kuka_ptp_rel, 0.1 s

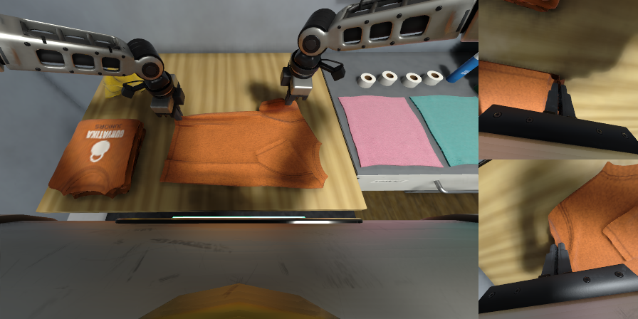R joints 98 31 -120 91 89 -60 -27, 505 -158 931, 15 -1 -99, -99 5 -15, 3. L joints 93 39 -120 95 83 -58 -34, 478 202 890, 12 0 -99, 99 -5 12, 4. Torso joints 478. Base. Head 0 64. Camera 102 0 1329, 44 0 -90, 0 -100 0

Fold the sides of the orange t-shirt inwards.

R: PTP_REL {A1 0.81, A2 1.51, A3 -0.69, A4 4.92, A5 -3.76, A6 0.54, A7 4.66}
R: GRIP(2.8)
L: PTP_REL {A1 0.23, A2 1.33, A3 -0.36, A4 2.27, A5 -2.73, A6 1.02, A7 2.16}
L: GRIP(2.9)
